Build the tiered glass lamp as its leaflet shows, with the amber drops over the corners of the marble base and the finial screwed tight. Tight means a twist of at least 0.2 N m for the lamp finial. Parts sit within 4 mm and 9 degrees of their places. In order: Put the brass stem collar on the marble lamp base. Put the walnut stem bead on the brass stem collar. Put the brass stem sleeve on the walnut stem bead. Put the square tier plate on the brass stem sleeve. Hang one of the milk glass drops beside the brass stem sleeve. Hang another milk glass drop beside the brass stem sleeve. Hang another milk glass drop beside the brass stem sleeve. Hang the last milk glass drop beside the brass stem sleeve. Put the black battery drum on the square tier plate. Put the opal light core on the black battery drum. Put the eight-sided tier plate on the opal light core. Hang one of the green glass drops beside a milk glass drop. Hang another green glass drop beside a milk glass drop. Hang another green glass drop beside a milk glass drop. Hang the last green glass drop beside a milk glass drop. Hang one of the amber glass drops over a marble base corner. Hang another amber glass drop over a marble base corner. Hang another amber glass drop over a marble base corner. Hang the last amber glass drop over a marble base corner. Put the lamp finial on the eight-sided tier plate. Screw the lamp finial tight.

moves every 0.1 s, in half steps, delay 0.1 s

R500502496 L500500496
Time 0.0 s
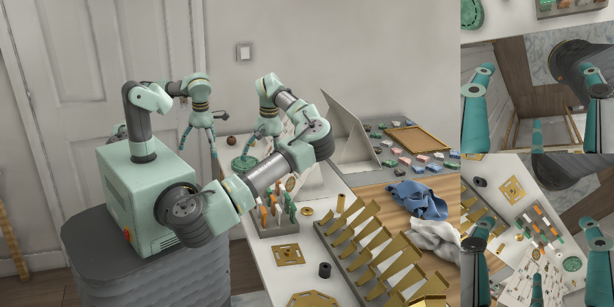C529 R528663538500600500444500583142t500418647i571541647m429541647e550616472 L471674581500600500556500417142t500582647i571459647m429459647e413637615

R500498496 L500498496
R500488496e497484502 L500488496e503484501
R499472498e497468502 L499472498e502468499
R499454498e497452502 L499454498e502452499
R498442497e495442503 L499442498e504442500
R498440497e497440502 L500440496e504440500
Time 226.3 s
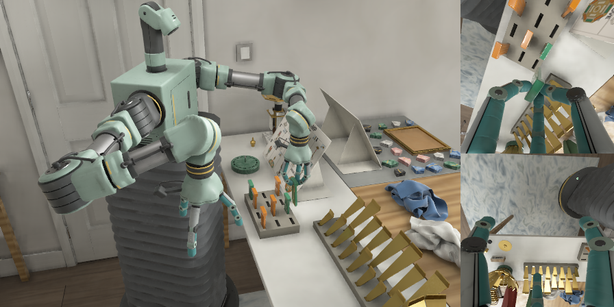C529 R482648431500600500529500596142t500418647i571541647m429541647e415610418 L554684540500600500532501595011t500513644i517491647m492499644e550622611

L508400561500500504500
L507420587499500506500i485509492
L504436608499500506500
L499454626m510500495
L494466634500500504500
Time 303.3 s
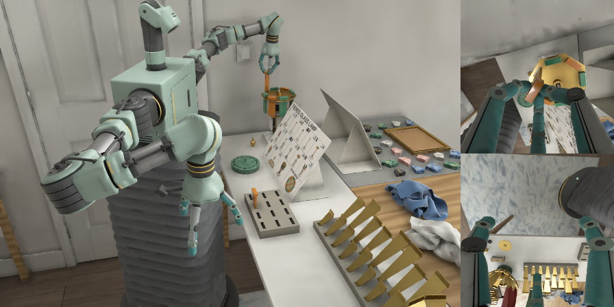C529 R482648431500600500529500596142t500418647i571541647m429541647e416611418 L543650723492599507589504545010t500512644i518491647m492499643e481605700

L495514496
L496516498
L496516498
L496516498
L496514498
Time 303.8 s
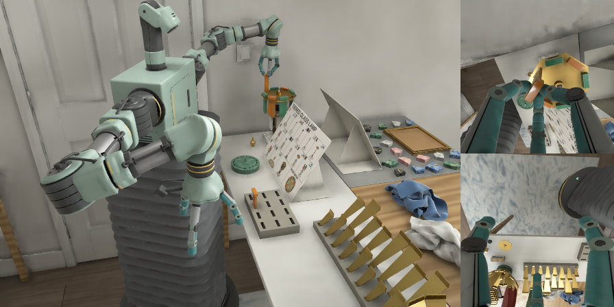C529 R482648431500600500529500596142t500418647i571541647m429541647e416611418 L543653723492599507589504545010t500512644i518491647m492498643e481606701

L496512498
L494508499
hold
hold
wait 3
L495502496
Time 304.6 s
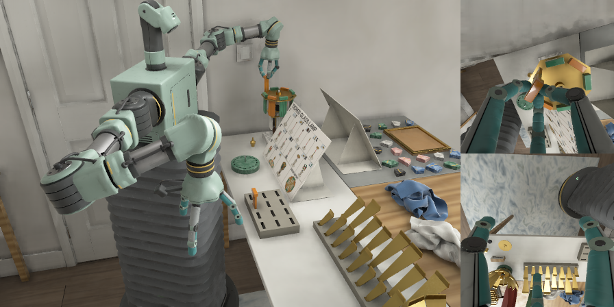C529 R482648431500600500529500596142t500418647i571541647m429541647e416611418 L543655723492599507589504545010t500512644i518491647m492498643e480606701

L494502494
hold
hold
hold
L497518499
L497536499
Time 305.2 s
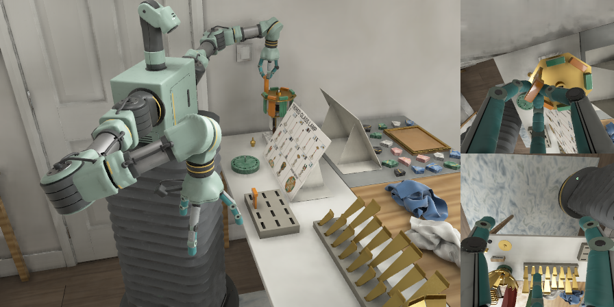C529 R482648431500600500529500596142t500418647i571541647m429541647e416611418 L543655723492599507589504545010t500512644i518491647m492498643e480606701

L497556499
L497564499
L497568499
L497566499t500496498i488507493m505499498
L497552499t500499499i496503498m502499499
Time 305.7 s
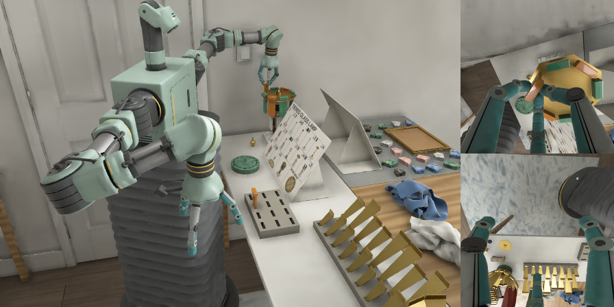C529 R482648431500600500529500596142t500418647i571541647m429541647e416611418 L543667723492599507589504545010t500512644i518491647m492498643e480607701

L497536499t500501500i501500500m499500500
L497514499500500500500t500502500i502499500m498499500
L497500499t500504500i502499500m497498500
Lt500505500i503498499m496497500
Lt500508502m492493502
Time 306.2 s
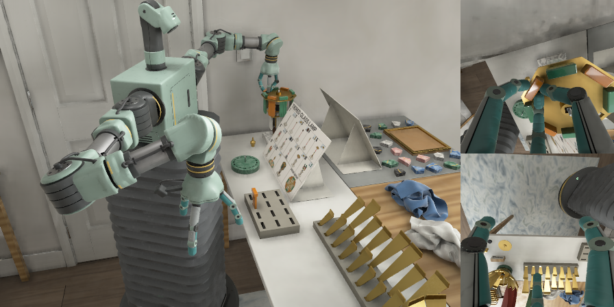C529 R482648431500600500529500596142t500418647i571541647m429541647e416611418 L543672723492599506589504545016t500515644i521489647m490497643e480608701

Lt500507502i501499500m491493503
L496500498t500505502i499500500m493494503
Lt500503501m495496502
hold
L497496499i499500500m499499500
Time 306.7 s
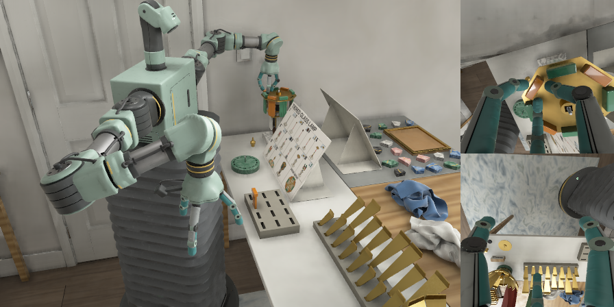C529 R482648431500600500529500596142t500418647i571541647m429541647e416611418 L543672723492599506589504545030t500523646i521488647m480489646e480608701

L497478499m500499500
L496458498
L494440487
L489436471
L486446443
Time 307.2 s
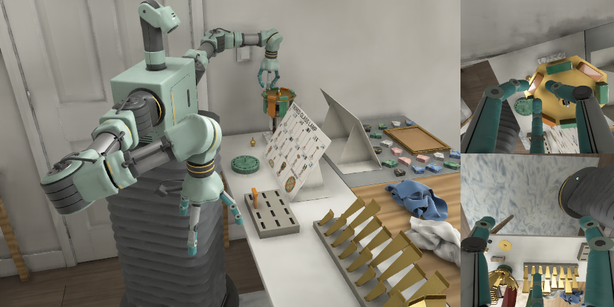C529 R482648431500600500529500596142t500418647i571541647m429541647e416611418 L543665722492599506589504545031t500524646i521488647m480488646e479606701

L480460416e474488504
L479480388500502500500e474494504
L479498372497504499500e479502504
L481514363497504499500
L484524361496506498500
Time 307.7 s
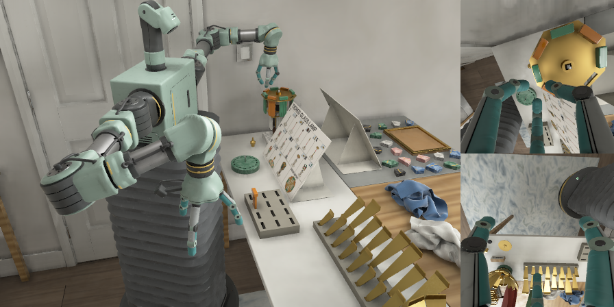C529 R482648431500600500529500596142t500418647i571541647m429541647e416612418 L540658702493599507590504544031t500524646i521488647m480488646e474605702

L487532362
L491536364496506498500
L492540366497506499500
L495542367496508498500
L495544367
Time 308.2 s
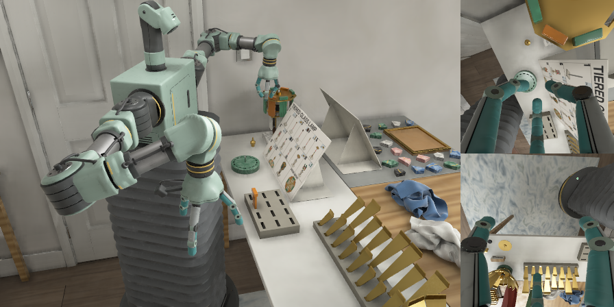C529 R482648431500600500529500596142t500418647i571541647m429541647e416612418 L538666670494600506592503539031t500524646i521488647m480488646e480608701

L496546366496506498500
L497548367497506499500
L498550369497508499500
L498550369496508498500e596548457
L498550369
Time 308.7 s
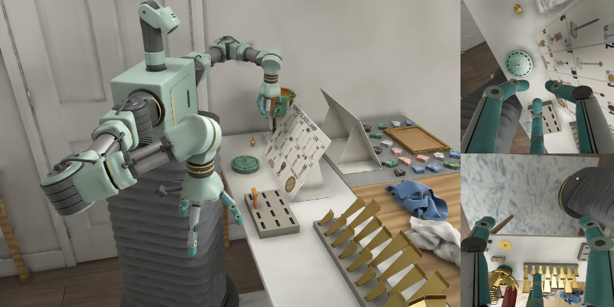C529 R482648431500600500529500596142t500418647i571541647m429541647e416612418 L538675645495600505594503535031t500524646i521488647m480488646e497618695

L498550369498506497500
L498552369498506497500
L495552371496508498500
L494550369
L489548370497506499500
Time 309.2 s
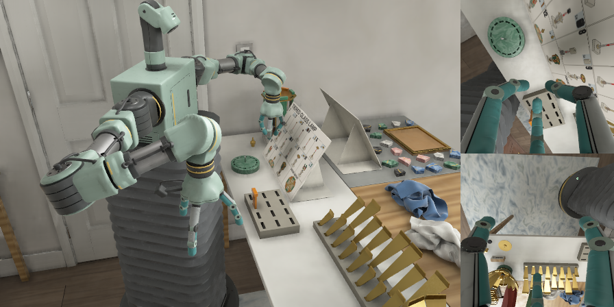C529 R482648431500600500529500596142t500418647i571541647m429541647e416611418 L538686617497600503595502530031t500524646i521488647m480488646e518631679

L484546369499506498500
L475544369498508497500
L467540372498508497500
L455536375496508498500
L443532378
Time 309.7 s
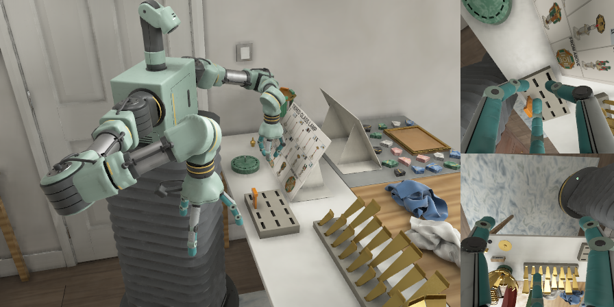C529 R482648431500600500529500596142t500418647i571541647m429541647e416611418 L534695589499600502597501526031t500524646i521488647m480488646e534644655

L431528383496506498500e546528374
L425524391497506499500e543512376
L429518410496506498500e535498391
L440514431497504499500e525492409
L463508460e514494444
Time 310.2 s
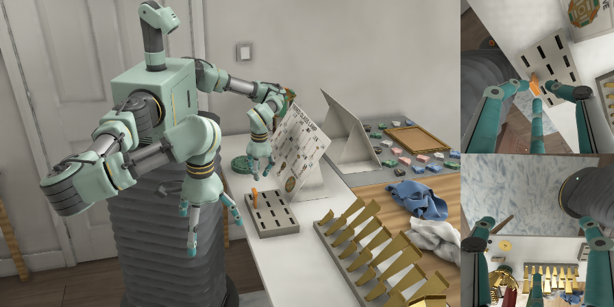C529 R482648431500600500529500596142t500418647i571541647m429541647e416611418 L519700564500600500598500521031t500524646i521488647m480488646e542648630

hold
L494502499
hold
hold
hold
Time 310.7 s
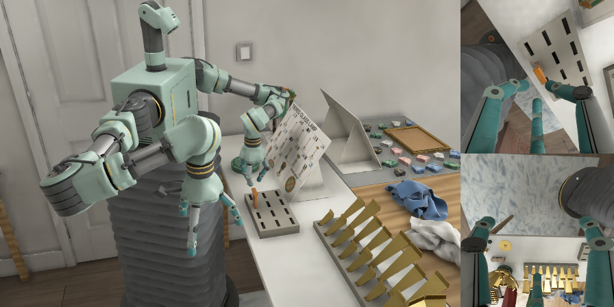C529 R482648431500600500528500596142t500418647i571541647m429541647e416612418 L516701562500600500598500521031t500524646i521488647m480488646e542648626

hold
L502502503
hold
L501502506
L500502504
hold
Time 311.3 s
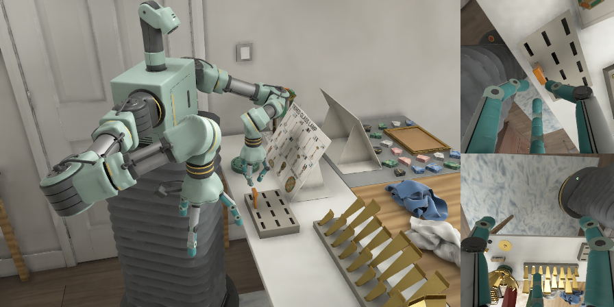C529 R482648431500600500529500596142t500418647i571541647m429541647e416612418 L517701562500600500598500521031t500524646i521488647m480488646e542648627

hold
L498520504502502499500
L498540504e497506502
L498562504e495512503
L499568503t500496500i496502500m503502500e490520506
L499562503m504502500e490522506
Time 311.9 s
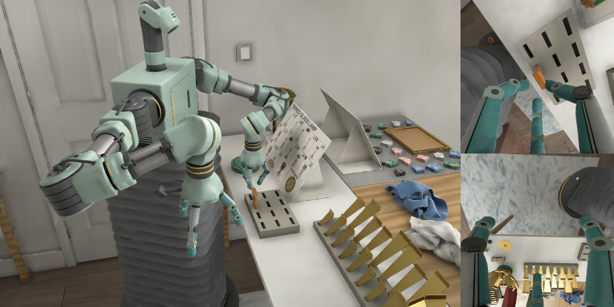C529 R482648431500600500529500596142t500418647i571541647m429541647e416611418 L517708562500600501598500520031t500524646i521488647m480488646e541650627

L498546504t500495500i496502500m504502500
L499526503t500496500i495502500m504502500
Lt500501500i496503500m504503500
Lt500501500i496503500m499500500
L498502501i495504500
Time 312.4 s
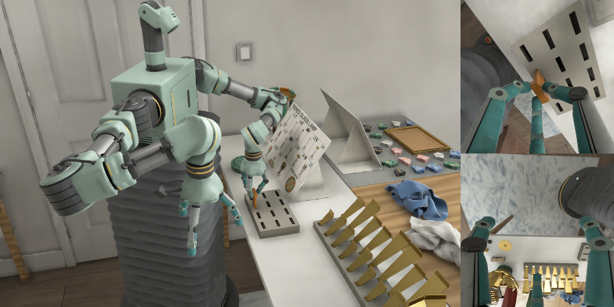C529 R482648431500600500529500596142t500418647i571541647m429541647e416611418 L517715562500600501598500520020t500520647i515491647m485491647e540653628

Li495503500
Lt500495498i496503497m506504498
Lt500491496i492505494m512507495
Lt500488494i489508491m515509492
Lt500488495i491508494m510507495
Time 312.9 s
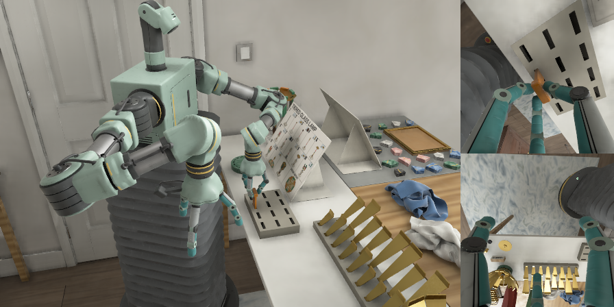C529 R482648431500600500529500596142t500418647i571541647m429541647e416611418 L517715562500600501598500520013t500519646i509493645m490493645e540653628

L498498501i494509496m505507497
L498478501t500489496i495509496m502507498
L498452501t500489495i496509496
L499416503
L499392506i496510496m502507497
